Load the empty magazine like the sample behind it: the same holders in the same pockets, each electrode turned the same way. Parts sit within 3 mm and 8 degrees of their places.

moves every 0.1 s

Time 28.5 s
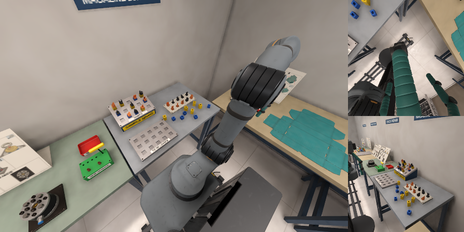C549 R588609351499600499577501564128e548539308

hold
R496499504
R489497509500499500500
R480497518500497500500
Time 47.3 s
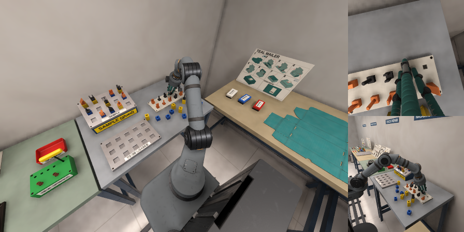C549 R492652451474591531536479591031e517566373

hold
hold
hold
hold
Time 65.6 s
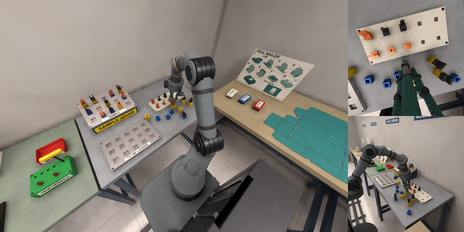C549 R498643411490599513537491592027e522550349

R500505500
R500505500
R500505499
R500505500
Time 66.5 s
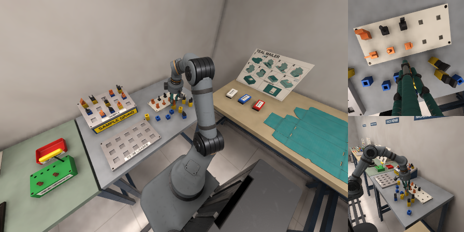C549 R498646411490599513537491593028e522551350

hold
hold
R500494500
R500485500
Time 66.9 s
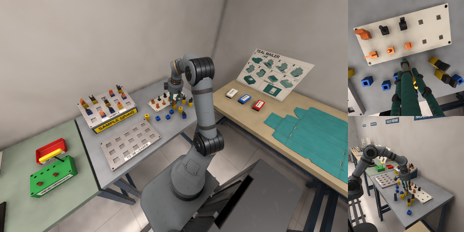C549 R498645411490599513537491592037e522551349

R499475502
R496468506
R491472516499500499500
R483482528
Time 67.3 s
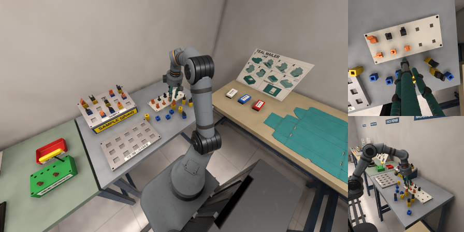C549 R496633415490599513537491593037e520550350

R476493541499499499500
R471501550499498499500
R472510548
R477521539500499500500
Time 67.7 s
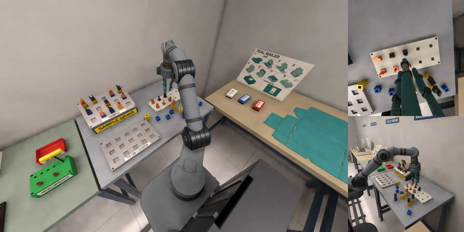C549 R485632433491599510535494593037e507563369

R486525526
R494522514
R498515506
R499507502
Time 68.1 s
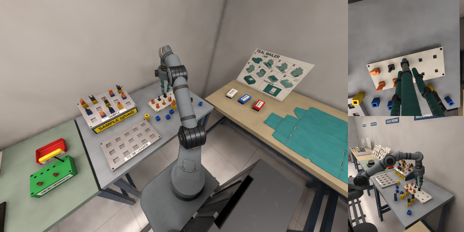C549 R481641441491599510535494594037e502571376

R499502501
hold
hold
hold
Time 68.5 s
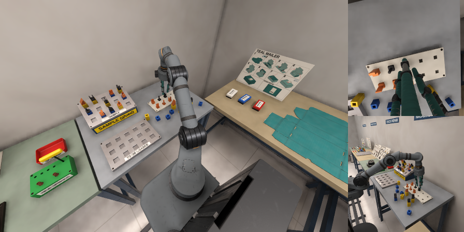C549 R481642441491599511535493594037e502571376

R500507502
R500515503e502509504
R499521503500500499500
R498521503
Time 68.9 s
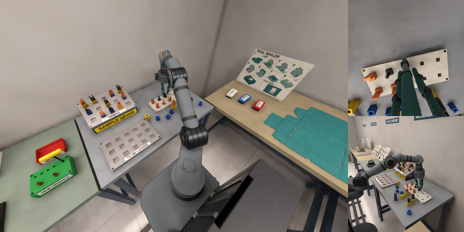C549 R480649442492599511535493593037e502574377

R498516502
R499510501
R500504501
R500501500
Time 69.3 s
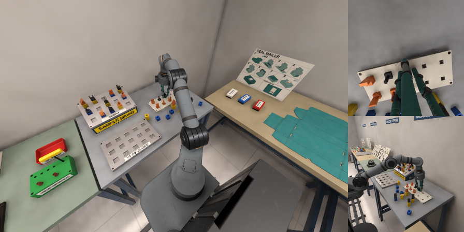C549 R480652443492599511535493593037e502576378

hold
R500500500500500500482
R500500500
hold
hold
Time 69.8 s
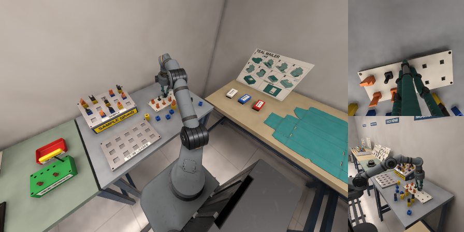C549 R480653442491599511535493594027e502576378

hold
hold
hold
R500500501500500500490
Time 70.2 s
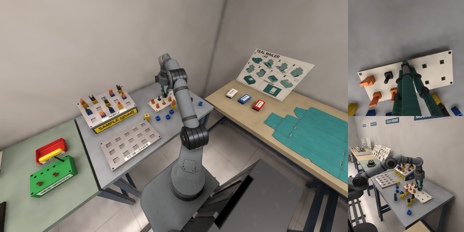C549 R480653442491599511535493594026e502576378

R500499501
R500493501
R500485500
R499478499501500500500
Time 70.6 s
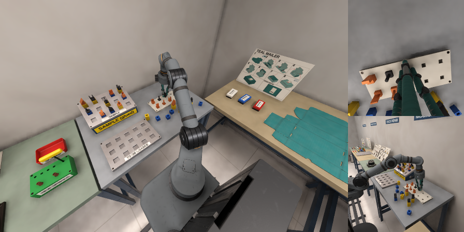C549 R480650442491599510535493594027e502575378

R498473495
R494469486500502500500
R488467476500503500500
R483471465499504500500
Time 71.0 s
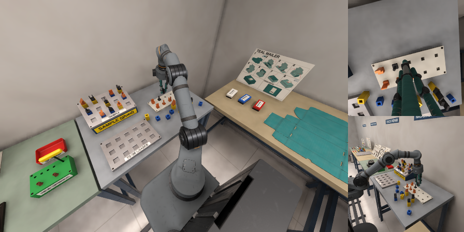C549 R477636437491599512537492593027e501566371

R479479456499506500500
R478489452499507500500e501476465
R477495450499508500500
R477498449498508500500
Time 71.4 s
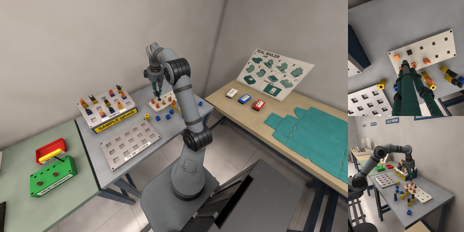C549 R468630417493599514546491588026e501555356

R476501449498508500500
R476503451499508500500
R477505452499507500500
R479508457499506501500
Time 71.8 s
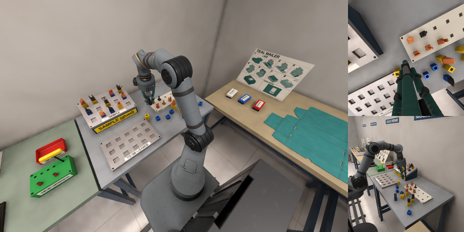C549 R457631395495599514557491582026e500548342

R483510466498504501500
R489512477498502500500
R494512488499501500500
R497508495
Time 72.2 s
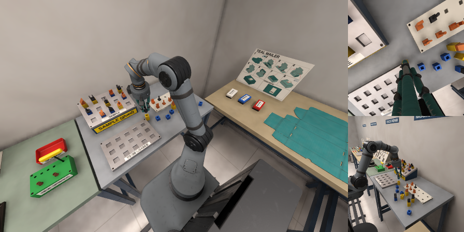C549 R452636385495599513560492580026e499547338

hold
hold
hold
R500506502500499500500
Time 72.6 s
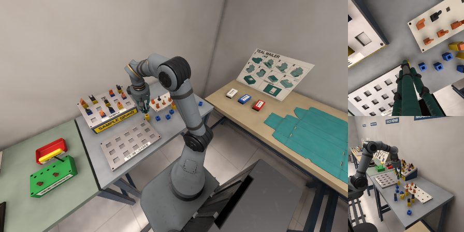C549 R451637385495599513560493580026e499547338

R500513503
R501514502500499500500
R500510501
R500507500
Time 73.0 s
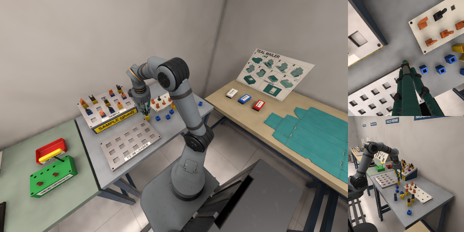C549 R451642385495599513559493580026e497549339

R500506499
R500506500
R500506500
R500505500
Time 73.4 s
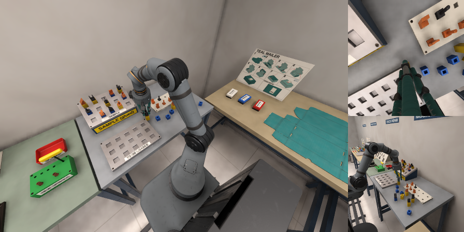C549 R452645385495599513559493580026e497549340

R500505500
hold
hold
R500502500500500500511
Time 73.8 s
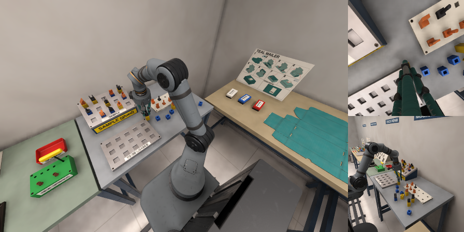C549 R452645385495599513559493580026e497550340

hold
hold
hold
R500498500
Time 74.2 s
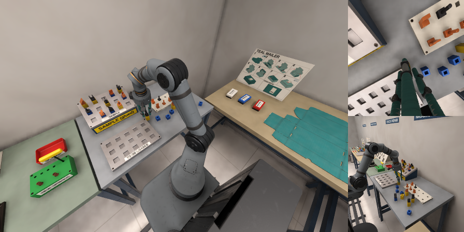C549 R452646385495599513559493580037e497550340

R500490500
R500481500
R501471503500499500500
R501465508500498500500
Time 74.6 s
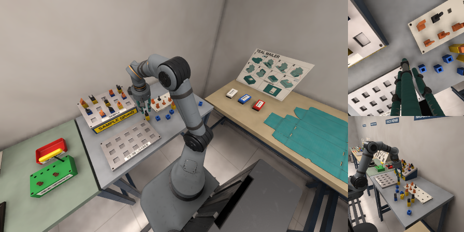C549 R452636386494599513558493581037e498548339

R503469518500497500500
R505480528500495499500
R507490540500491499500
R508498549500489500500
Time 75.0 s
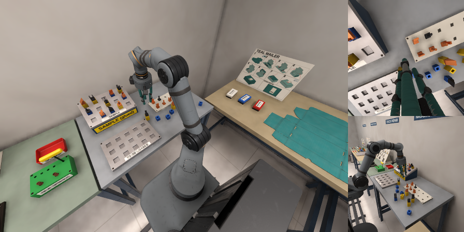C549 R454628400493599512549493587037e498549344

R509506552500489500500
R509512551501489500500
R506521540501491500500e496524530
R504527529501495500500e498522523
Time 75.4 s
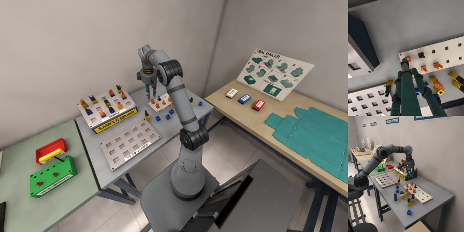C549 R458635419491599510536494593037e494558359

R503526516502498500500e500514512
R501520507502499500500
R500511501
hold
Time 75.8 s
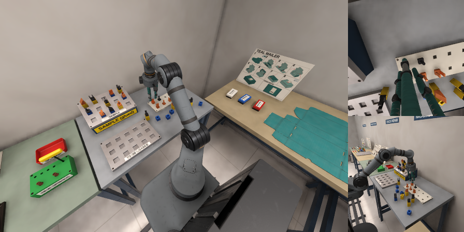C549 R458642422491599511535493593037e494563363

hold
hold
R499507501500499500500
R498515503
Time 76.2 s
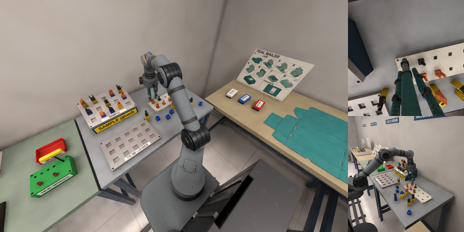C549 R458644422491599511534493594037e494563363

R498521503
R498522503
R498516502
R499510501
